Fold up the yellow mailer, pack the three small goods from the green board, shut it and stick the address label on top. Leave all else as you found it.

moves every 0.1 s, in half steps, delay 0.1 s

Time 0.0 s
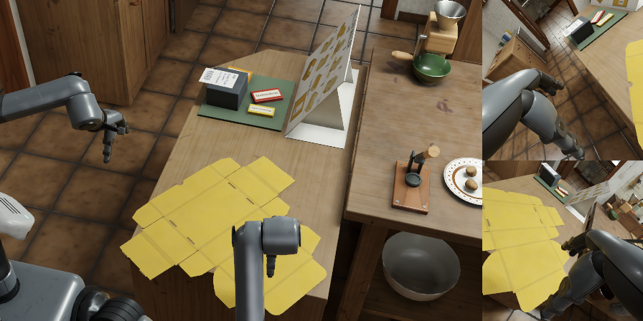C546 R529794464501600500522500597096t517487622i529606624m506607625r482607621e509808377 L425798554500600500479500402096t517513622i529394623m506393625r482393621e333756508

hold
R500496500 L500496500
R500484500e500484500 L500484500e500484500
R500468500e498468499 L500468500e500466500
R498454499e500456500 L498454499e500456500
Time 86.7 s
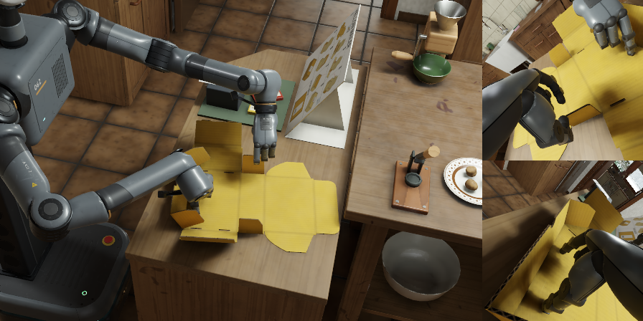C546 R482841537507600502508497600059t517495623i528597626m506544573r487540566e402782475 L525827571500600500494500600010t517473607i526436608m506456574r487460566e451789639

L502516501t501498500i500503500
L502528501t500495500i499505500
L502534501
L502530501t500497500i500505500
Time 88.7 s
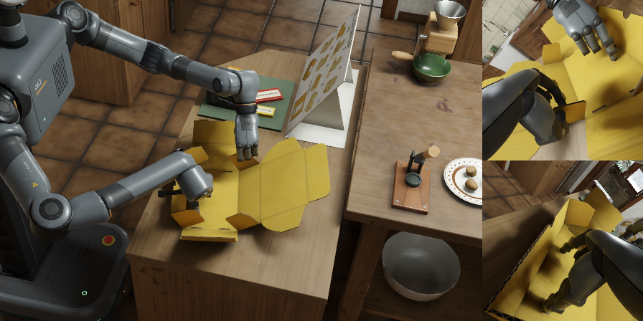C546 R482841537507600502507498600060t517495623i528598626m506544573r487540566e402782475 L512829572508600499493501600000t516462607i524449609m506455567r487460559e443800651

L459520500500502489500
L463524499501502487500m500500498r500499499
L470526500501502487500
L474528500500502489500
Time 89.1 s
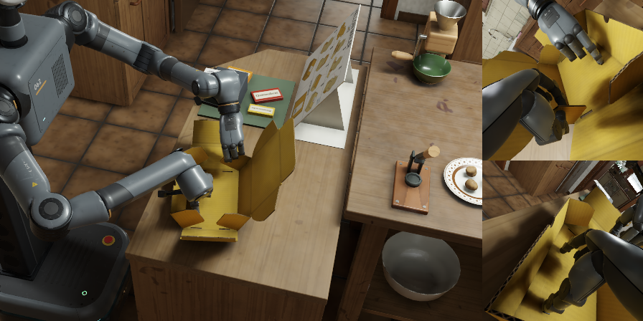C546 R482841537507600502508498600060t517495623i528598626m506544573r487540566e402782475 L504831573519598498493503600000t516462607i524449610m506455564r487458557e436806658

L480528500499502491500
L486526498501502494500
hold
L499514497i498522479r500499500
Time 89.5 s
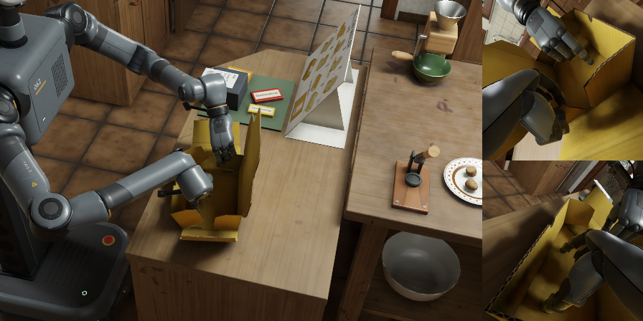C546 R482841537507600502508498600060t517495623i528598626m506544573r487540566e402782475 L500834573527596497494505600000t516462606i524449610m506455563r487458557e431810662

hold
hold
R503480497
R506436496493502501500
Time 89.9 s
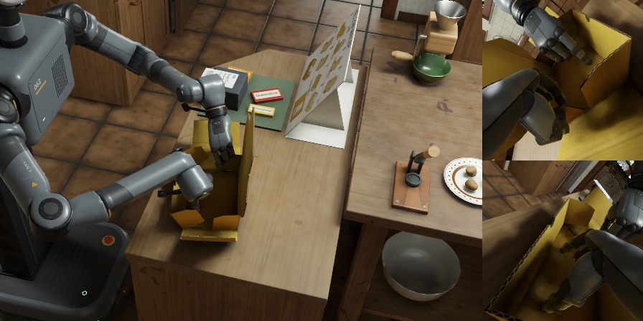C546 R482841537507600502508498600060t516495623i528598626m506544573r487540566e402782475 L500834573528596497494505600000t516462606i524449610m506455563r486457557e430810662

R508408491487502501500t500499500i500501499m500500502r500500501
R503414482481500505500 L500510500502500501500
R498432469473498506500e518446499 Lt505479489
R495452456466498507500e515448500
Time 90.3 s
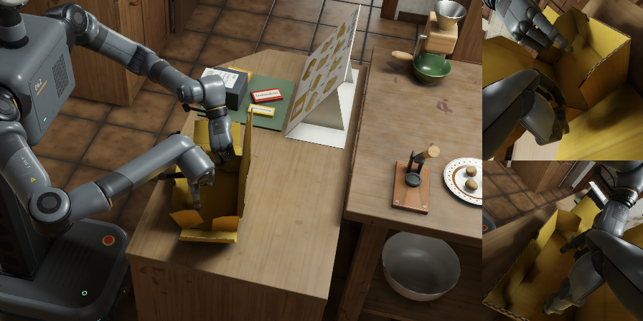C546 R482825534505600493508507599061t517494623i528598625m506544574r487540566e404774473 L500835573528596497494505600000t516462606i524449609m506455563r486457557e430810662

R492464447463500510500e511454500
R492472449467500510500
R497482466480500507500
hold
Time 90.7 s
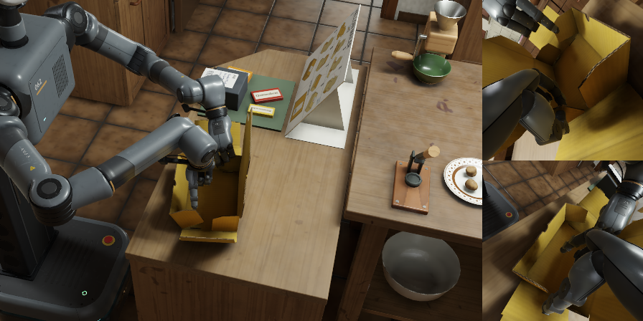C546 R481817525500596471506529596061t517494623i528599625m506544575r487540567e406764473 L500835573528596497494505600000t516462606i524449609m506455563r486457557e430810662

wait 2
Lt506479489i499523478
hold
R500500500
hold
R500502500
R500502500
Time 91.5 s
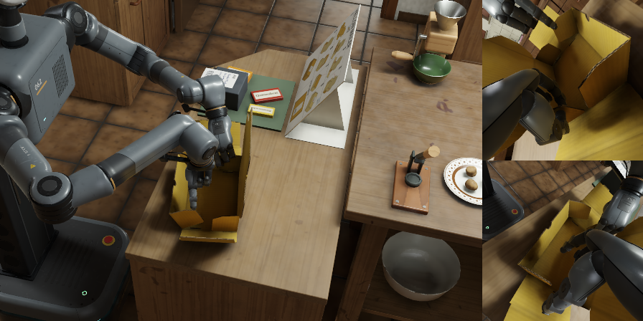C546 R480816522498594466506534594061t517494623i528599625m506544575r487540567e407763473 L500835573528596497494505600000t516462606i524449609m506455563r486457557e430810662

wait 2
Rt517504501i501508498m500500506r500500501
Rt545534497i502518493m500511531r500499515
Rt557563480i504534480m500554549r499526546
Rt538583461i504533477m500597526r494576546
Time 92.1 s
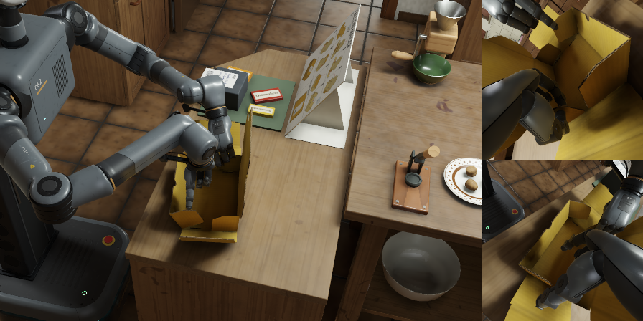C546 R480816522498594466506534594058t538502625i529608622m506544586r487539571e407763473 L500835573528596497494505600000t516462606i524449609m506455563r486457557e430810662

Rt501577454m500595492r492596516
Rt482549470i501508492r493577482
Rt483521488i500503496m500514489r497528486
Rt489507497i499494504m500496503r499507494 Lt506479490i499523477
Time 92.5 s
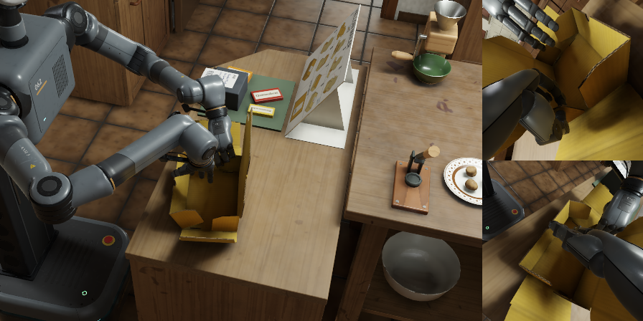C546 R480816522498594466506534594033t571595577i533640600m506648607r479632608e407763473 L500835573528596497494505600000t516462606i524449609m506455563r486457557e430810662

Rt497501500i497472513m500478513r501490506
Rt502497503i495453510m500456512r503469511
Rt505495504i496456501m500447502r505451506
Rt505495503i497470493m500460493r504455496
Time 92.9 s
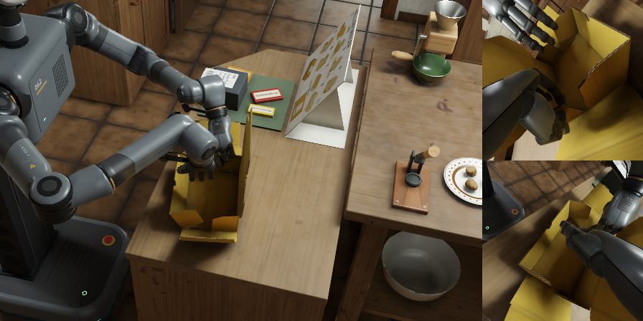C546 R480816522498594466506534594001t562600576i530611612m506625618r480625610e407763473 L500835573528596497494505600000t516462607i524449609m506455563r486457557e430810662

Rt503497502r502475493
hold
Rr500497498
R502502494
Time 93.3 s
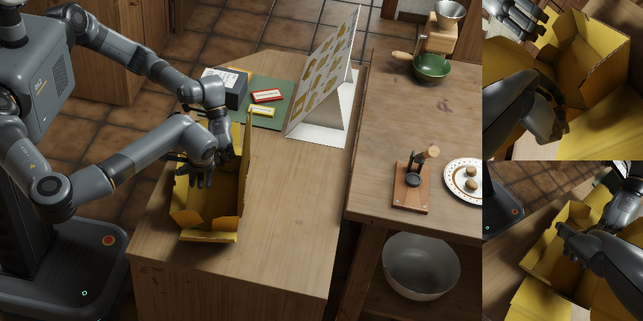C546 R480816522498594466506534594000t567595579i527581605m506585611r484581607e407763473 L500835573528596497494505600000t516462607i524449609m506455563r486457557e430810662

R502506466r500498499
R502512434
R502516418 Lt506480491i499523476
R503518423
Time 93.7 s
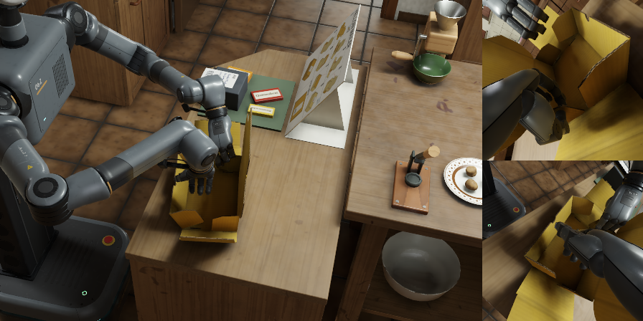C546 R480817515498594466506534594000t567595580i527581605m506585611r484579606e404763471 L500835573528596497494505600000t516462607i524449609m506455563r486457557e430810662

R504524454
R507530483
R506526501
R506520502
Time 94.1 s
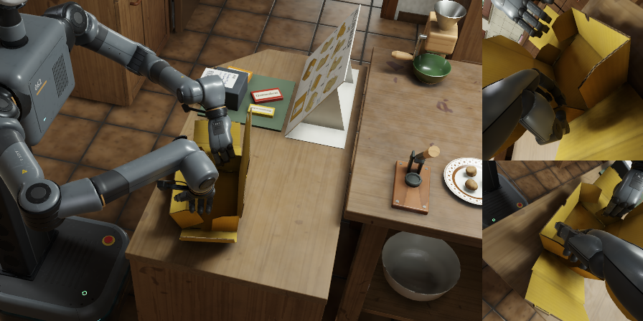C546 R481822504498594466506534594000t567595580i527581605m506585611r484579606e402765470 L500835573528596497494504600000t517463607i524449609m506455563r486457557e430810662

R512516498
R520518498
R522520499
R516520498
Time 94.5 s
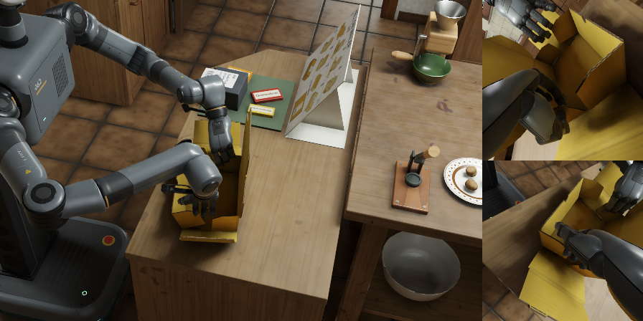C546 R483825504498594466506534594000t567595580i527580604m506585611r484579606e404767471 L500835573528596497494504600000t517463607i524449609m506455563r486457557e430810662

R510520498i500502501
R505522498 Li499524475
R501524498i500503501
R501522498
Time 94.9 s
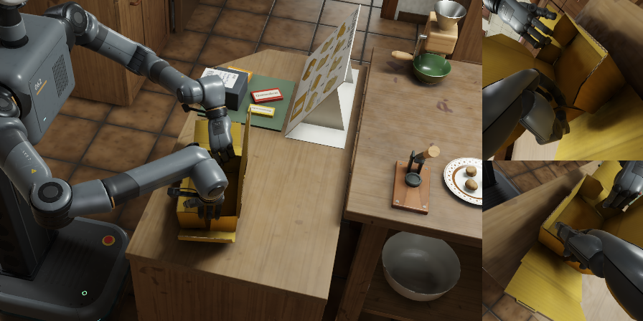C546 R486827504498594467506533594000t567595580i527580604m506585611r484578605e406768473 L500835573528596497494505600000t517463607i524449609m506455563r486457557e430810662

Rr500502501
Ri500503502m500501500
Rr500503502
Ri500504502
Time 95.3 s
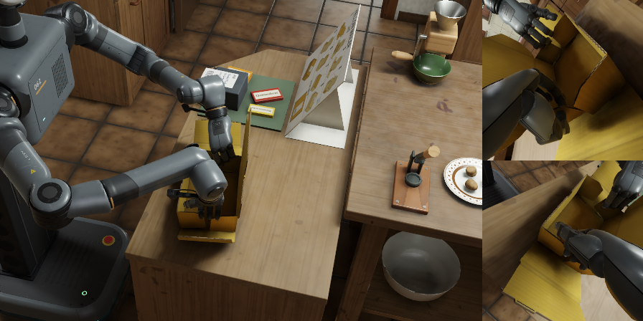C546 R486827504499595468506532594000t567595580i527580604m506584611r484577605e406769473 L500835573528596497494505600000t517463607i524449609m506455563r486457557e430810662

Rm500502500r500504502 Lt505484494i499519483
Lt502495498i500508495
Rr500504502 Lt500501500i500499500
Ri500503502r500504502 Lt500502500
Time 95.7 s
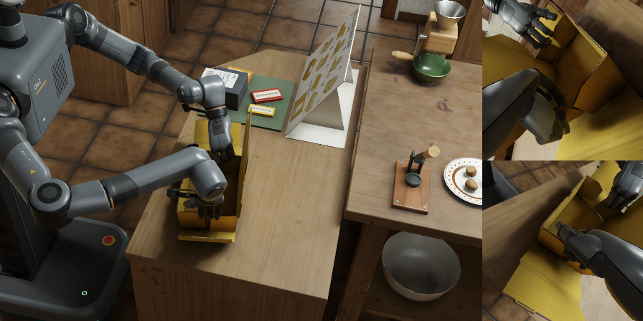C546 R486827504499595468506532595000t567595580i527581604m506585611r484578605e406769473 L500835573528596497494505600000t517463607i524449609m506455563r486457557e430810662

Lt500502500i500498500
Rr500504502 Lt500502500i500497500
Rm500500501 Lt501506500i501493500m500500502r500501501
Ri500502501r500505502 Lt501512500i501487500m500502505r500501505
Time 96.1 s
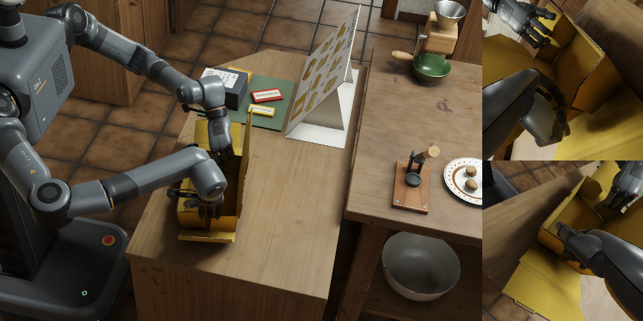C546 R486827504500595468506532595000t567595580i527582605m506585610r484578605e406769473 L499835573528596498494504600000t516466607i525446609m506455563r486457557e430810662

Lm500501509r500503507
Lt500504500r500502507
Ri500501501 Lt500499501m500499512
Rm500499500 Lt500497500m500499511r500500503
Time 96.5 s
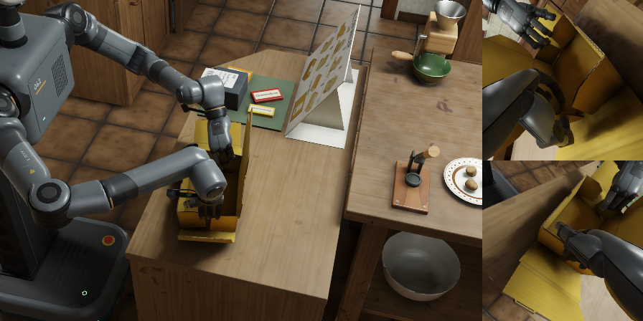C546 R486827504500595468506532595000t567595580i527582605m506586611r484578606e406769473 L499835573528596498494504600014t517476607i526434609m506456571r487460564e430810662

L503496499m500499507
L491458505498502504500m500500499
L480420511497504507500m500500496
Ri500501500r500505502 L477404523494508513500
